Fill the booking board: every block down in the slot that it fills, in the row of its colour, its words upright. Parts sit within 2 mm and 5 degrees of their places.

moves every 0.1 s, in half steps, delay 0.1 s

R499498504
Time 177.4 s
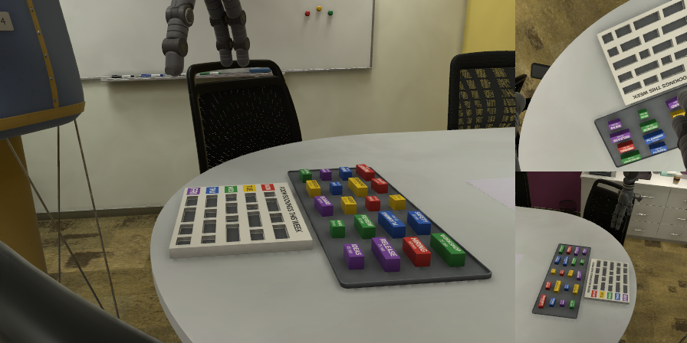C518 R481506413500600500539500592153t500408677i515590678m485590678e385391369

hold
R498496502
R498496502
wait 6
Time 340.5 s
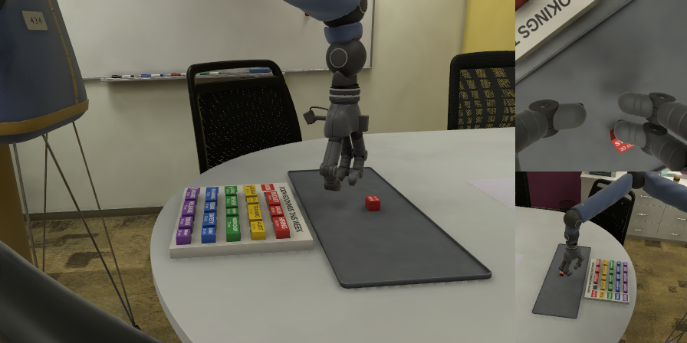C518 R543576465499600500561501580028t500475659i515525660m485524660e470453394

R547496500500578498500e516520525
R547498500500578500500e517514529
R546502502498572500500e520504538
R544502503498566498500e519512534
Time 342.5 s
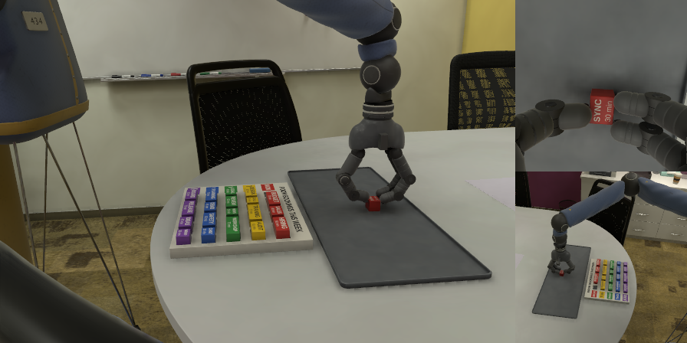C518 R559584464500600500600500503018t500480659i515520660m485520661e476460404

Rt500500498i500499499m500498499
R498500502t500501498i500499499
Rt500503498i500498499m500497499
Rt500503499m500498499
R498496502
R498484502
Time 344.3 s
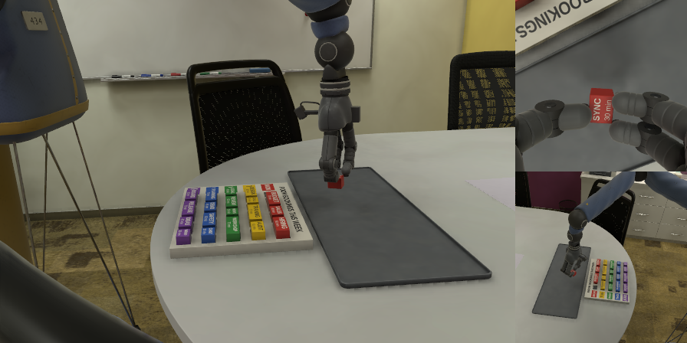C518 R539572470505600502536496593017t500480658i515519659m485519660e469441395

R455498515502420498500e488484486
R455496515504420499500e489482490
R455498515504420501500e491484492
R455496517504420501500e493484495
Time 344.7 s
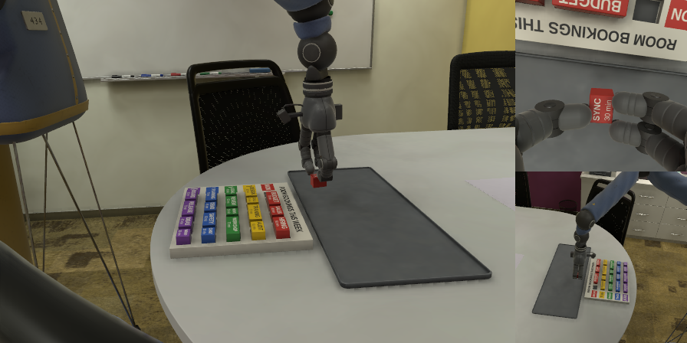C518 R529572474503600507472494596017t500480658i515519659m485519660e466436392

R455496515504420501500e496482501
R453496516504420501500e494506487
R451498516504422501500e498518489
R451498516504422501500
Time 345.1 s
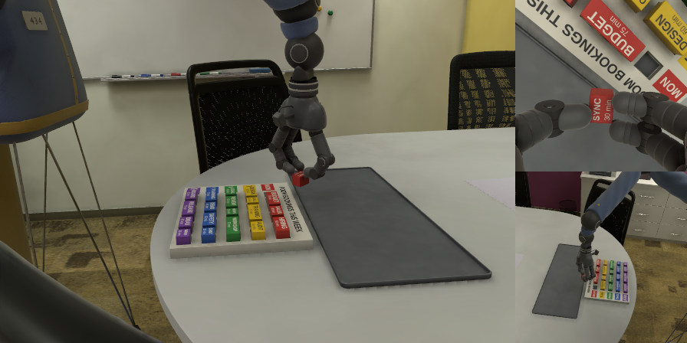C518 R519572477498599510424492564017t500480658i515519659m485519660e465435391

R448498520502420502500
R446498519502424502500e507512505
R450500518502432502500e506522499
R463506512502450502500e507512505
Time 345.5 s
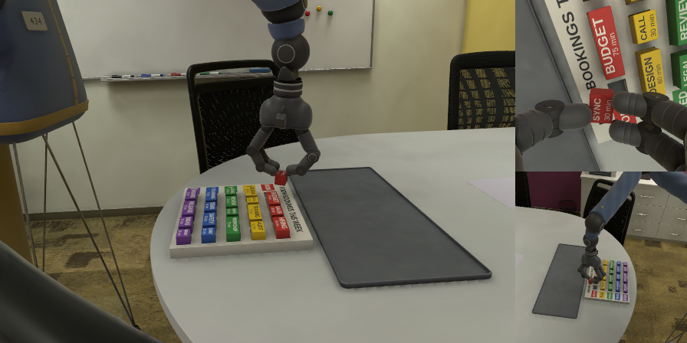C518 R508572480491599509401490514017t500480658i515519659m485519660e465435392

R478508509502468502500
R491504505500486502500
hold
R500498502500500500500
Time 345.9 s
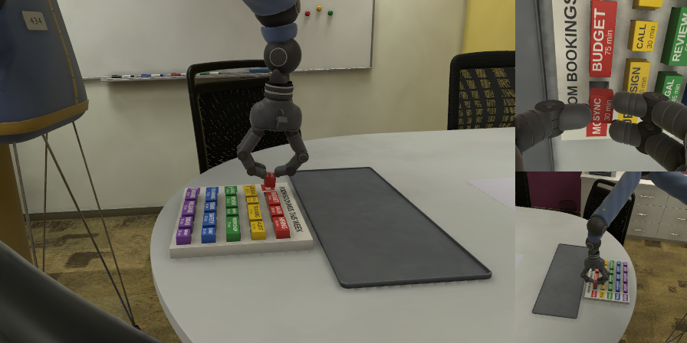C518 R505574481488599508401489494017t500480658i515519659m485519660e467435393

hold
R498500502
R497508504500498500500
R499518506
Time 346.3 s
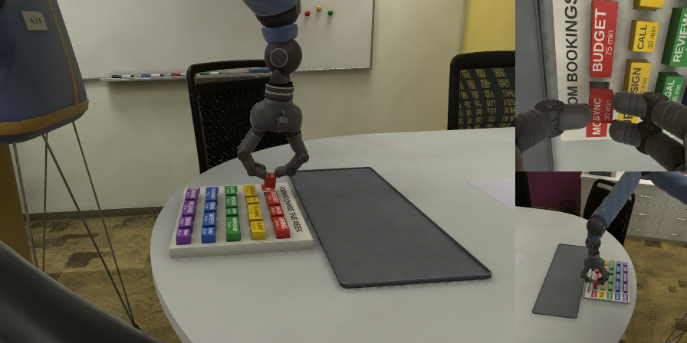C518 R505575481488599508401489493017t500480658i515519659m485519660e467436394

R499518506
R499514504
R498508502
R498506500
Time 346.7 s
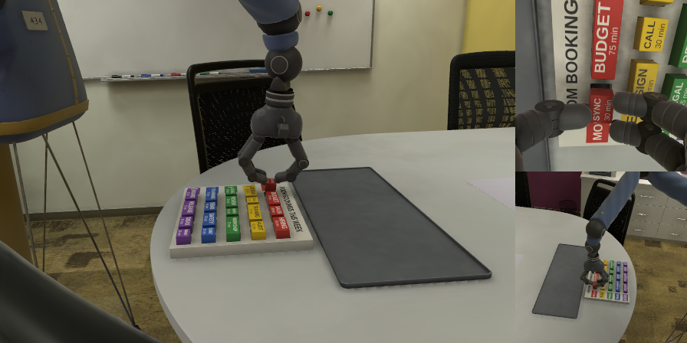C518 R505578482488599508401489492017t500480658i515519659m485519660e468438395

R500502500
R500502500498500498500
R498504502495500493500
R495504503492498488500
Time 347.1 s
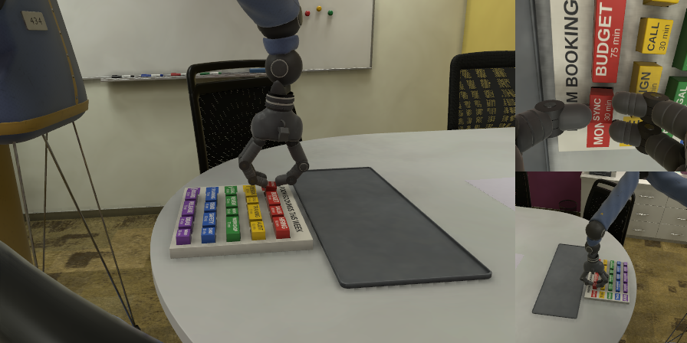C518 R505580482489599507401489493017t500480658i515519659m485519660e468439395

R493504505490498486500
R493504507490500486500
R495502505493500491500
R497498504497500495500
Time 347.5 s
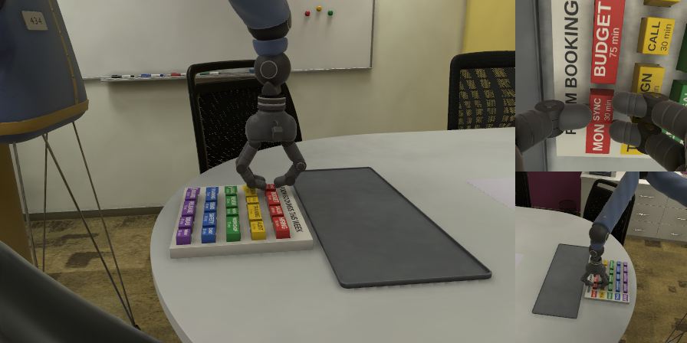C518 R505581482497600501400497492017t500480658i515519659m485519660e470438398

hold
R498498502
Rt500501500
Rm500499500
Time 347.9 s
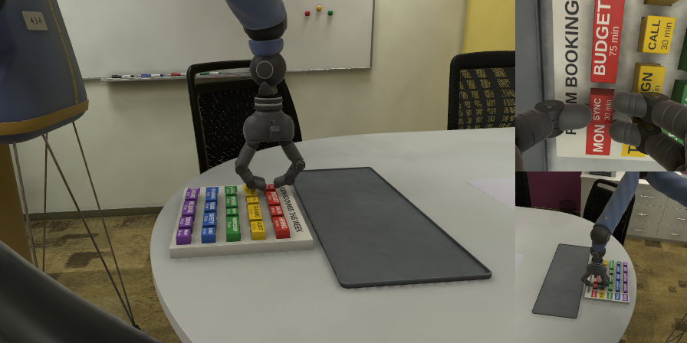C518 R504581482499600500400499492017t500480658i515519659m485519660e470438398

R498500502t500499500i500501500m500501500
Rt500498500i500503500m500503500
R498496502
R500484500i500501500
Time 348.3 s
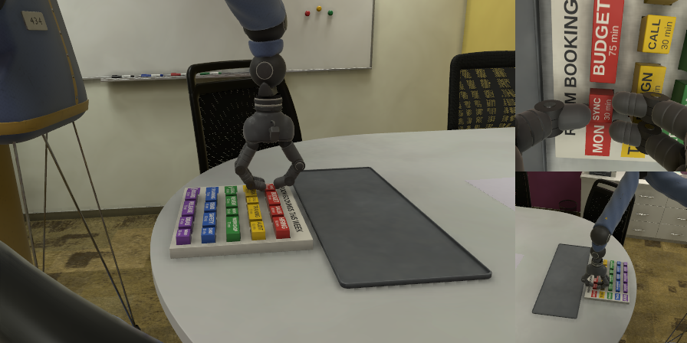C518 R504582482499600500400499492020t500478659i515520659m485520660e470438398

R499472496t500496500i500503500m500504500e491482492
R496458475t500488502i500512501m500512500e478474474
R492448450t500485505i500520511m500519510e462468451
R491446423t500481514i500524518m500523518e447470430
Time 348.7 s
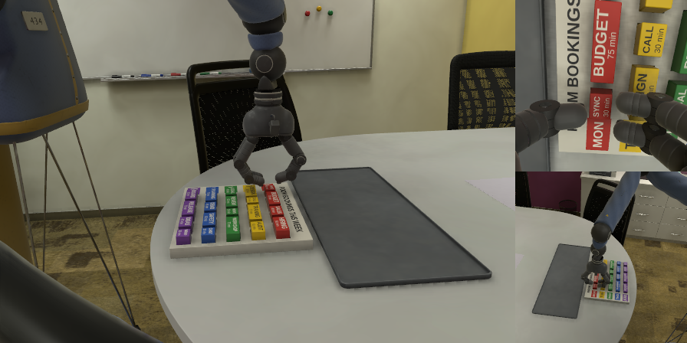C518 R504576479499600500400499492036t500470660i515528661m485528660e465432393

R491452409t500481516m500518515e438494412
R490454405i500509507m500509507e433512406
R490454405i500503502m500503502e430508411
R492454405t500496502e430494423
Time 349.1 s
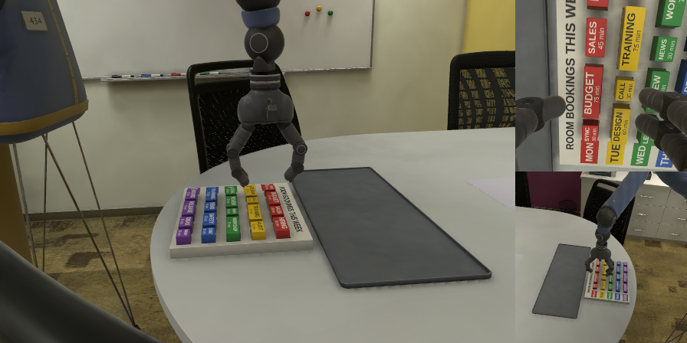C518 R502566460499600500400499492078t500449677i515549677m485549677e451431375

R492454405498500500500t500500499e428488431
R492454405t500500499e428490435
R490454405t500501499e427492439
R490456405e427496441
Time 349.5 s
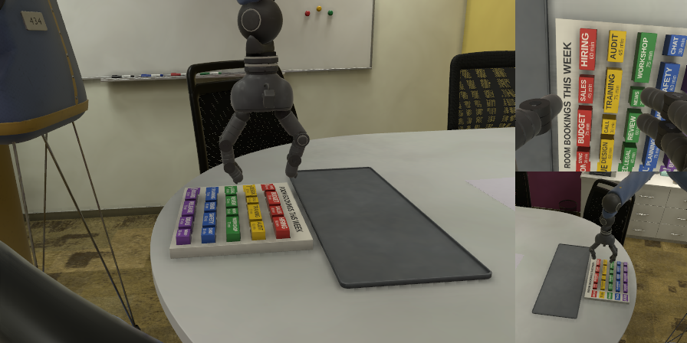C518 R501558442500600501400500492080t500448677i515550678m485550678e439429364

R490454405e428496447
R490454405e429496452
R492454405498500500500e429500454
R491458411e434504458
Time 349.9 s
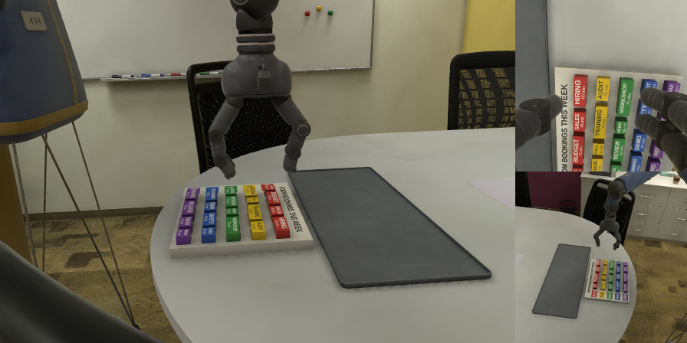C518 R498549421500600501400500492080t500448677i515550678m485550678e423428352

R491460421e443504466
R494470442e463504480
R496480465e480502488
R498490486
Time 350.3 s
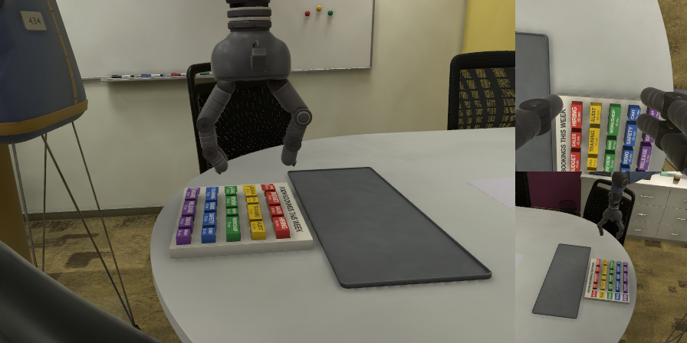C518 R496541404500600501400500492080t500448677i515550678m485550678e410428345

hold
hold
hold
hold
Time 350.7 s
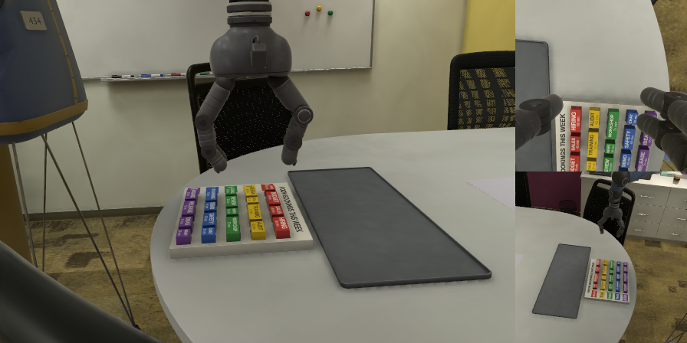C518 R497541403500600500400500492080t500448677i515550678m485550678e410428345

hold
hold
hold
hold
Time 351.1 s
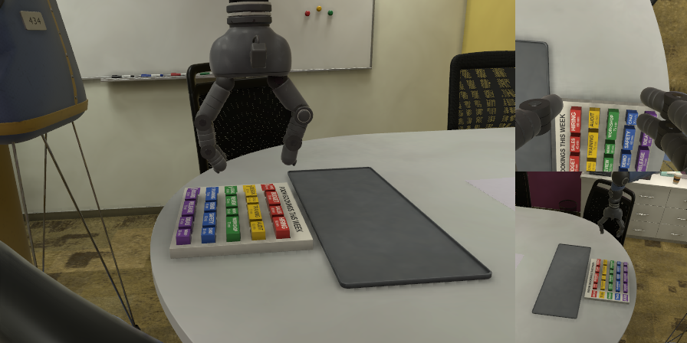C518 R496541403500600500400500492080t500448677i515550678m485550678e410428345

hold
hold
hold
hold
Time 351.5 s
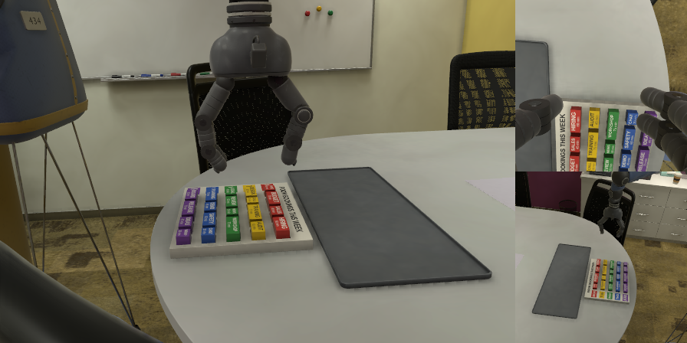C518 R496541403500600500400500492080t500448677i515550678m485550678e410428345

done
